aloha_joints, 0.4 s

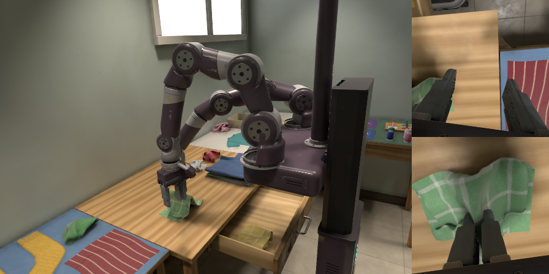R joints -33 72 20 48 0 39 32, 490 89 852, 0 0 -100, -2 100 0, 11. L joints 15 16 47 103 0 14 -30, 357 269 972, 1 0 -100, 25 97 0, 60. Torso joints 831. Base. Camera -233 898 1485, 54 -78 -32, -83 -55 -7
[0.264, 0.279, 0.813, 1.790, 0.007, 0.252, -0.524, 0.64, -0.574, 1.263, 0.343, 0.840, -0.001, 0.689, 0.553, 0.12, 0.831, 0.000, 0.000, 0.000]

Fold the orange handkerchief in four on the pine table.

[0.264, 0.279, 0.813, 1.791, 0.007, 0.251, -0.523, 0.64, -0.578, 1.100, 0.376, 0.954, -0.001, 0.711, 0.557, 0.06, 0.831, 0.000, 0.000, 0.000]
